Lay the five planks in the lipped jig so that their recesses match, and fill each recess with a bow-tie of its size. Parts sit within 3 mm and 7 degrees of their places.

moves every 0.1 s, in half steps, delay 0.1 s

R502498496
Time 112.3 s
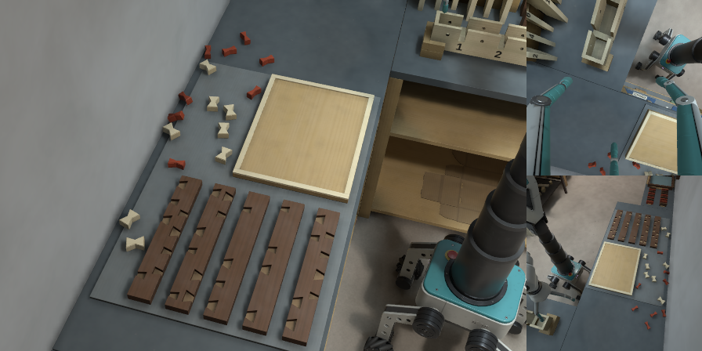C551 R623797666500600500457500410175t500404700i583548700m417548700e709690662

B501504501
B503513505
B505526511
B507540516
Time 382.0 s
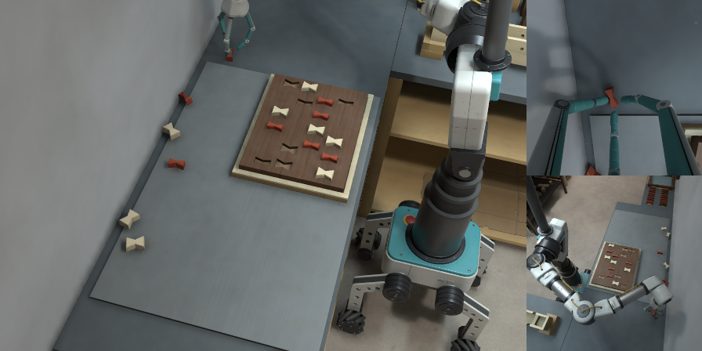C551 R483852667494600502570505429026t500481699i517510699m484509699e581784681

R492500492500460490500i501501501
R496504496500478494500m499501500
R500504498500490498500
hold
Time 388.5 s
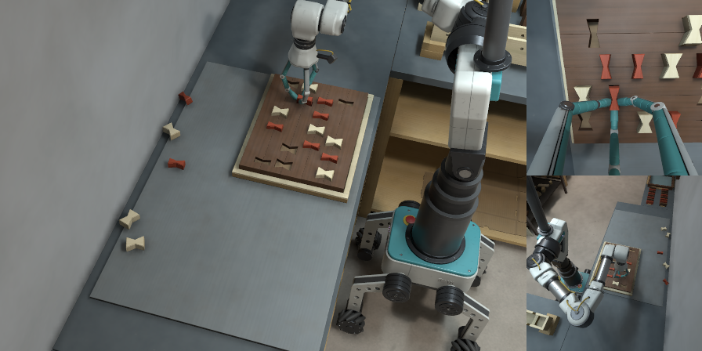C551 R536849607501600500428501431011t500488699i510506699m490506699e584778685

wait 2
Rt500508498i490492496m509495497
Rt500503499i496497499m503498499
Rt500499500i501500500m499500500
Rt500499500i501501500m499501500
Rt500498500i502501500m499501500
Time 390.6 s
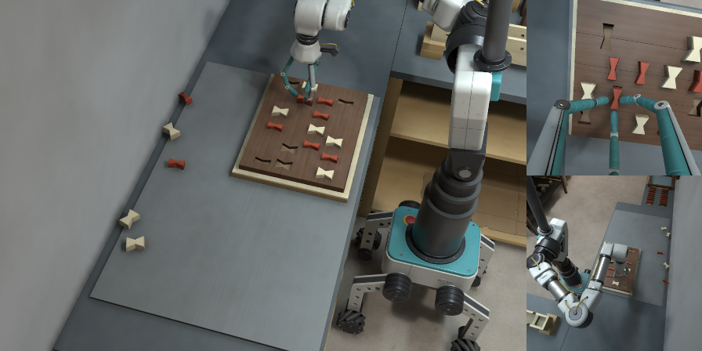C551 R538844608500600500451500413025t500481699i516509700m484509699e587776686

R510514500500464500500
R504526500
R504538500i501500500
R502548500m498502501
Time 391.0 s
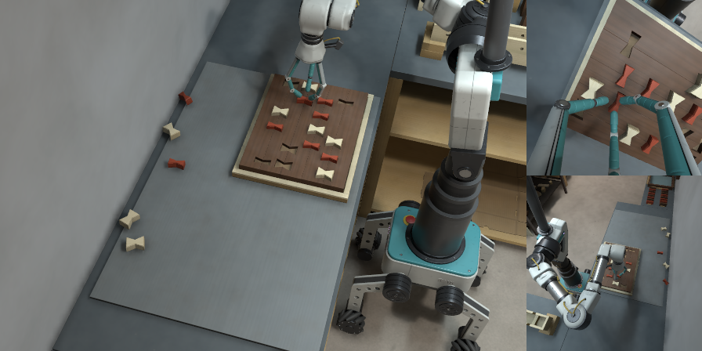C551 R540845608499600499472499404024t500481699i516509699m485508698e587778687

R502548500i502501501m497503502
R502544500i504503503m496504503
Ri505504505m494505505
Ri506506506m493506506
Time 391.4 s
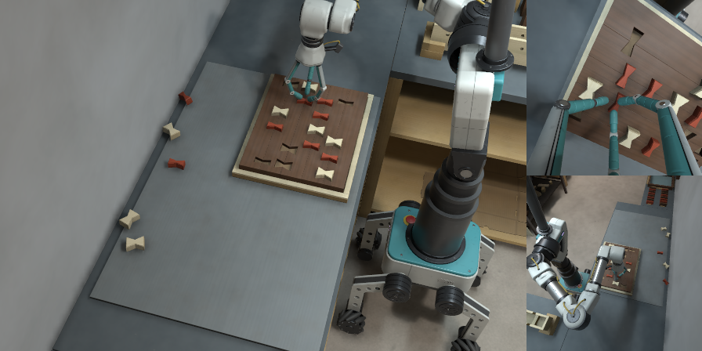C551 R539848608498600499472498404019t500481699i513506695m487506695e587780687

Ri507507507m492507507
Ri508508508m491508508
Ri509508509m490509509
Ri511509509m489509508
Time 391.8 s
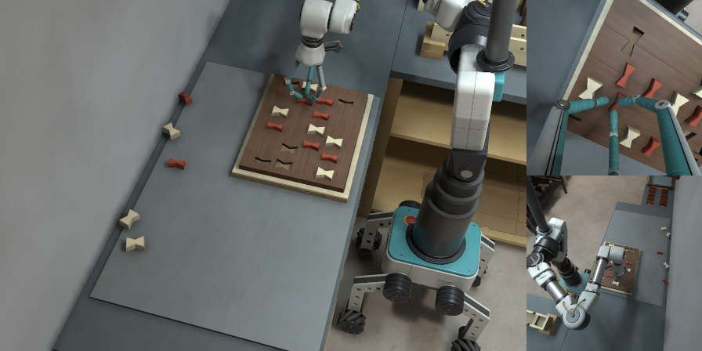C551 R539848608498600499472498404018t500481699i512506695m488506696e587780687

Ri512510508m487510508
Ri514510508m486510508
Ri515511508m485511508
Rt500498500i518512508m482512507
R506540500i519513508m480513507
R506532498i520513508m479513507
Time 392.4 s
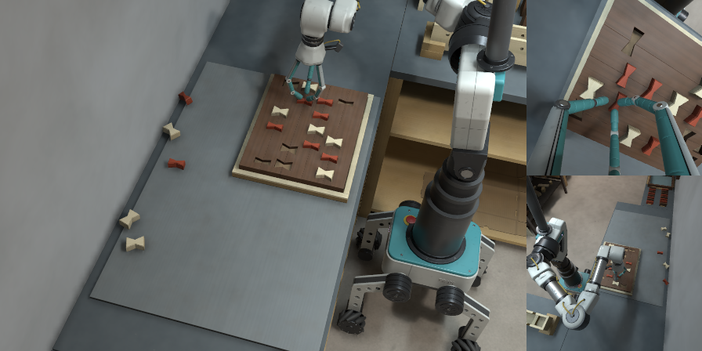C551 R539847608498600499472498404019t500480699i511507697m488507698e587780688

R506512498i522513508m478513507
R504492496i523512507m477513507
R496476496504500498500i525512507m477512506
R484468496504500500500m483508503
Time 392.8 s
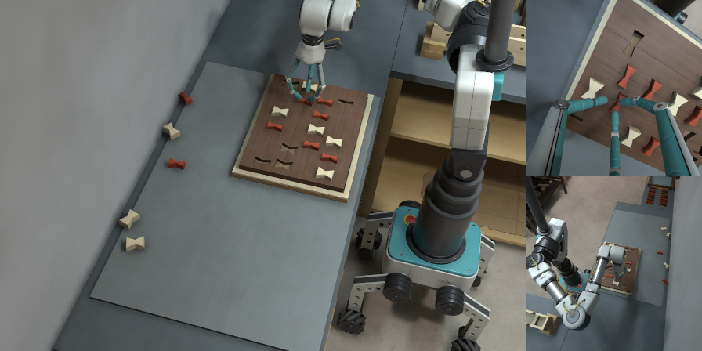C551 R540846609500600499472499404042t500479699i523515703m472518704e587778687

R454468497504498506500i498498498m509494496
R426478499504498510500i486491495m515490495e480486478
R394492502506494512500i486491495m514491496e467492467
R372496502508494514500i491495497
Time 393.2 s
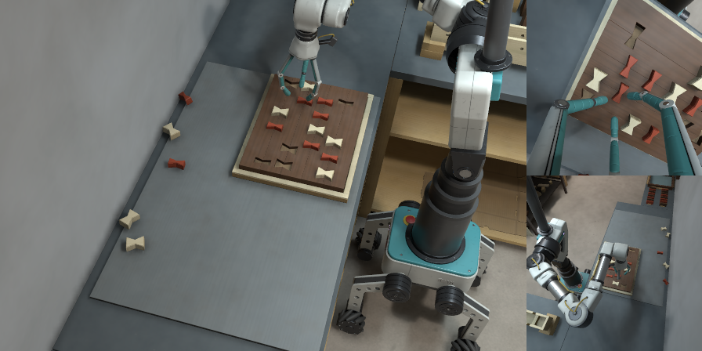C551 R533842609497600501473500404042t500479699i527516702m475515701e584776684

R362498503510492516500
R358500503510492518500
R358500503510492518500e455508443
R356500505508492518500i500499500e455506439
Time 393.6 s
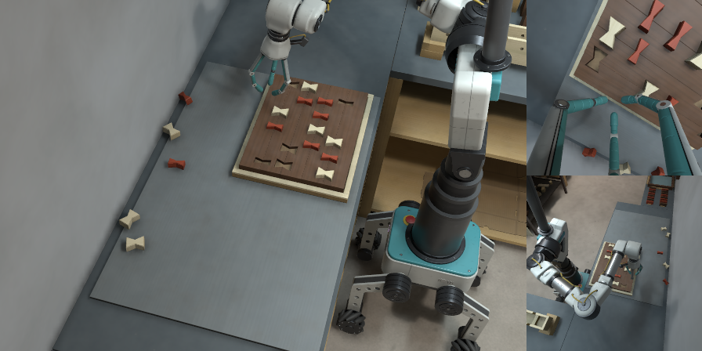C551 R509841610489599506477503403030t500479699i519511700m481511700e576776675

R356500505510492518500e455502431
R356500505510494518500e455502425
R358500505510494518500
R362500503510492518500
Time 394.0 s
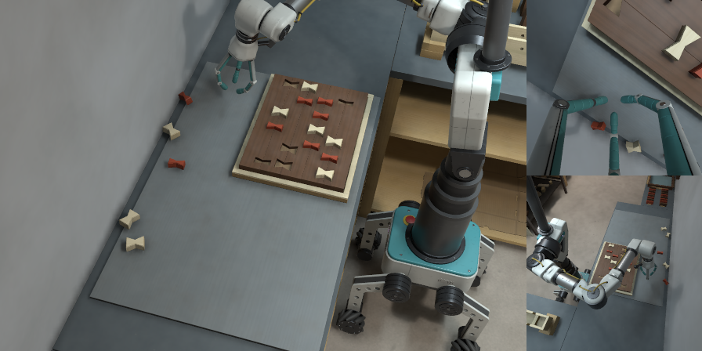C551 R480842612479597511482507402030t500479699i519510700m481511700e566776659

R376504502508492516500
R396508502508494514500
R428518501506496510500
R456528501504498508500
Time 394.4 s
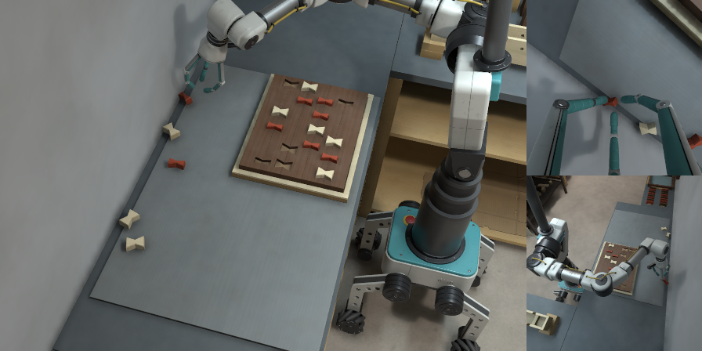C551 R459842613471595515485511402030t500479699i519510700m481511700e560779646

R482536500
R494534498
R502528498
R502518498
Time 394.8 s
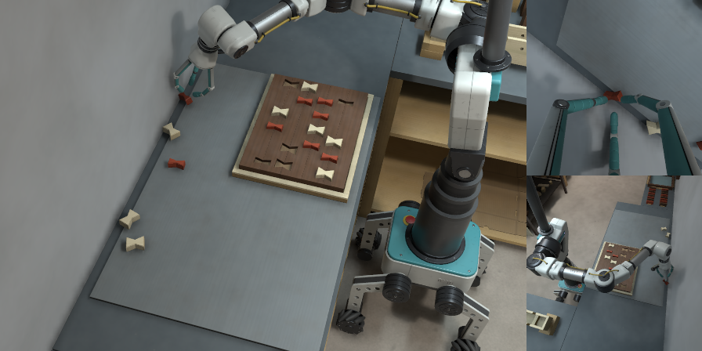C551 R455848613469594516485512402030t500479699i519510700m481511700e559782644

hold
R502500498
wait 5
R500502498
R500508500
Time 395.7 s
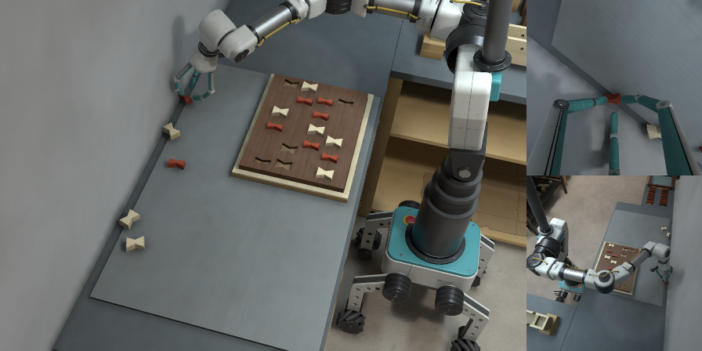C551 R454850613469594516485511402030t500479699i519510700m481511700e559783645

R498520500e498508492
R498528500
R496532498
R498528498t500502500i497499500m503498500
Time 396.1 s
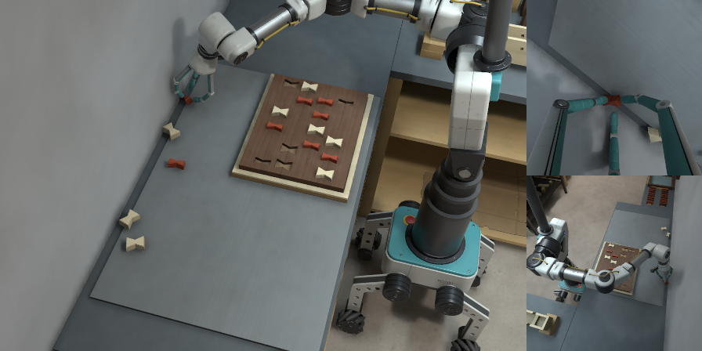C551 R454853613469594516485511402030t500479699i519510700m481511700e559784644

R500520500t500504500i495498500m505497500
R500510500t500504500i495498500m505497500
Rt500504500i496497500m505497500
R502500498t500504500i496497500m505497500
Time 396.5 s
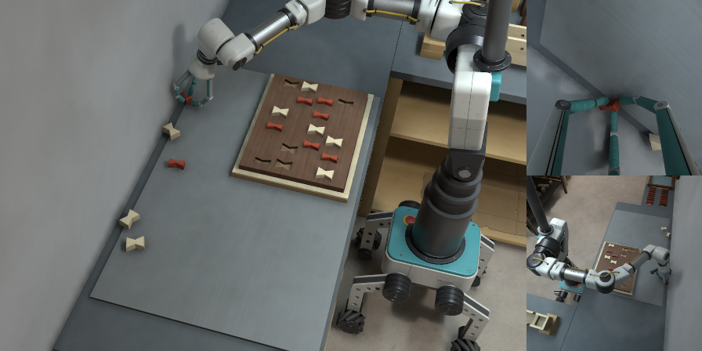C551 R453857613469594516485512402021t500482699i514509700m485508700e559786643

Rt500504500i496497500m505497500
Rt500501500i498499499m503499499
R502498498t500505498i494497497m507496496
Rt500509496i489494495m512492494
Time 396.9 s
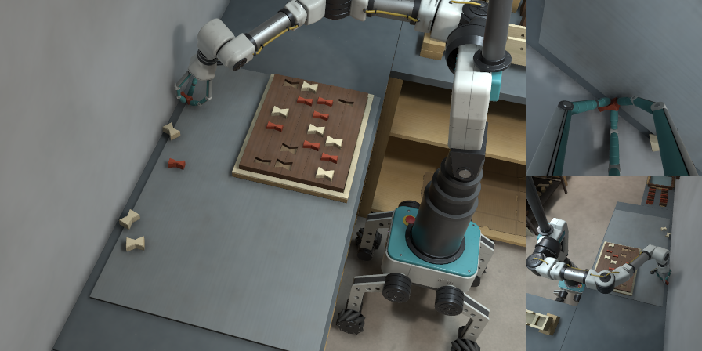C551 R453858613469594516485512402015t500485700i512507700m489507700e559786644

R502496498t500511496i488493495m513491494
R504492496m512491495
R510484494
R518478492500500502500m511490495
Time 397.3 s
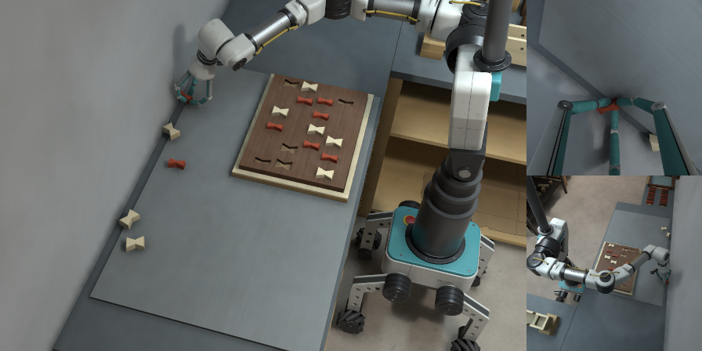C551 R453858613469594516485512402012t500486699i510506698m491506699e559786644

R534478487502500504500
R548484481504500506500
R560492477506500508500
R563498473506500510500e519496546
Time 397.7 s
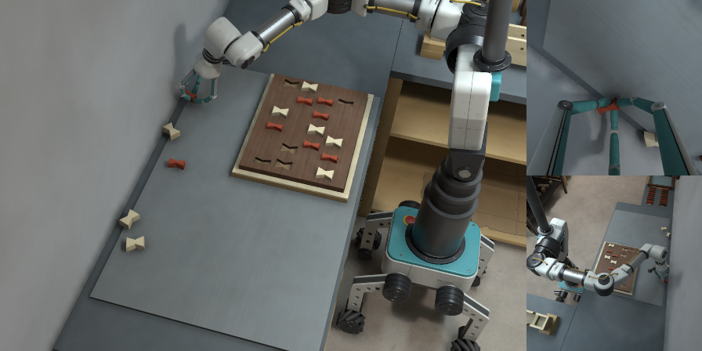C551 R459854611466593517485512402012t500486699i510506698m490506699e561784651

R566500475506500512500e519496544
R562502475506500512500
R552502479506500512500
R538506483504500510500m511489495
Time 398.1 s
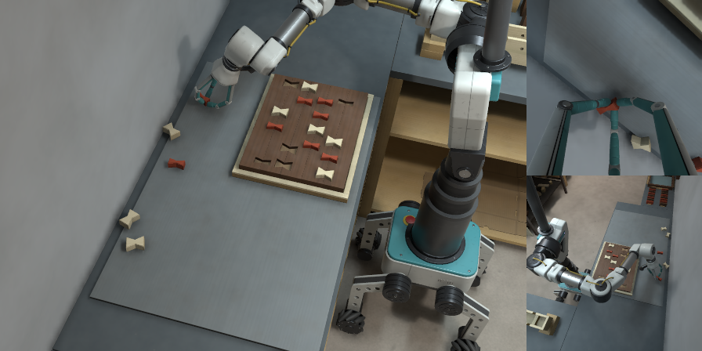C551 R468854608460590520484515402012t500486699i510506698m490506699e564784657

R524510490
R512516494502500502500
R504516496
R502516496t500507497i493495497m508492496
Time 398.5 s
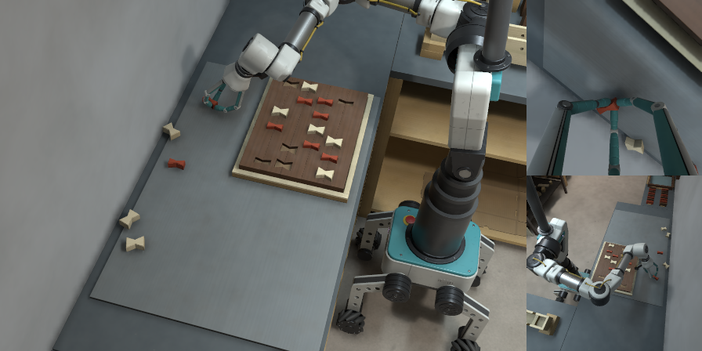C551 R473856606456587522483516403012t500486699i510506698m490506699e565785659

R500510498t500503499i498498499m503497499
Rt500499500i501500500m499500500
Rt500499500i501501500m499501500
Rt500499500i502501500m499501500
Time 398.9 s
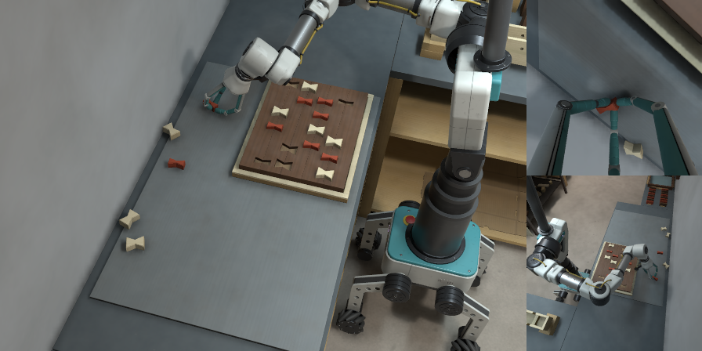C551 R473858606457587522483516403014t500485699i510506698m489506699e565786659

R502498498t500498500i502502500m498501500
Rt500495500i506504500m494503500
Ri506504501m494504500
Ri506503501
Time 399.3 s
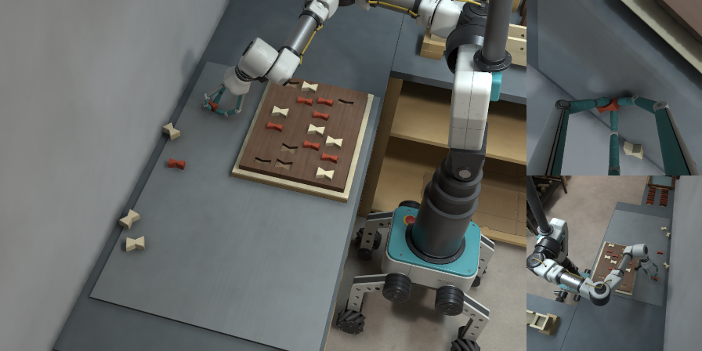C551 R473859606457587522484516403020t500481699i513508698m486508699e565786659

Rt500499501i506503502
Ri507503502
Ri507504502
Ri508504502
Ri509505502
R502498496
R502490496i509505503
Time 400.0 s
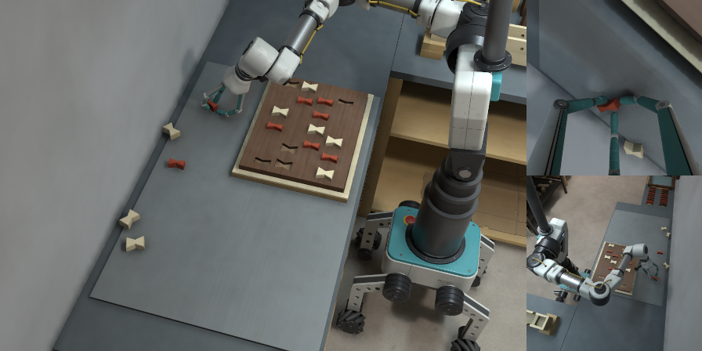C551 R473858606456587522484516403029t500478700i516510698m482511699e565786659

R502480496i509505503
R502470498i509504503
R502464498
R502468498i497498499
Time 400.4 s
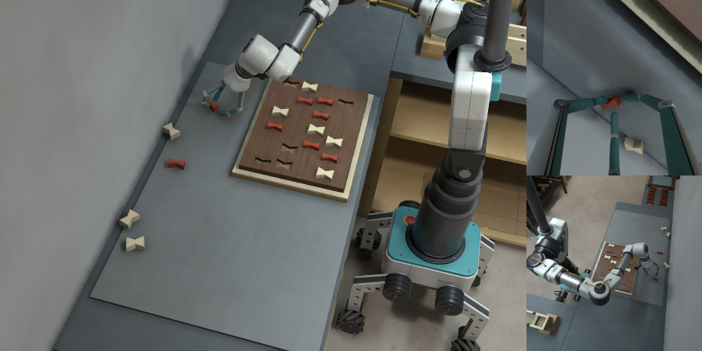C551 R473855606456587522484516403035t500478700i525514701m482511699e565785659

R502478498i494497498
R500488498i494497498
hold
hold
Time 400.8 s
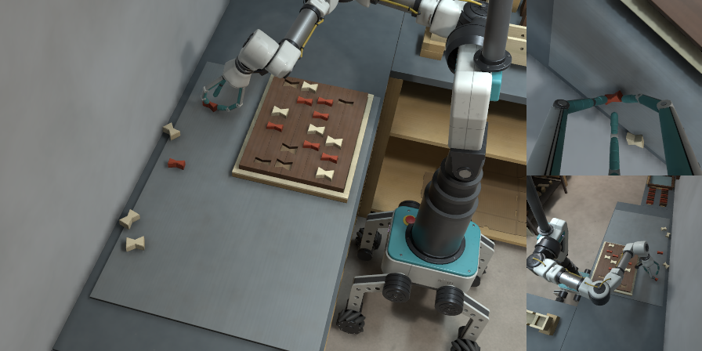C551 R473852606457587522484516403031t500478700i520511700m482511699e565783659

Ri499500500
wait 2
R502494498
R502490498
R502486498498500498500
R500484500496502494500
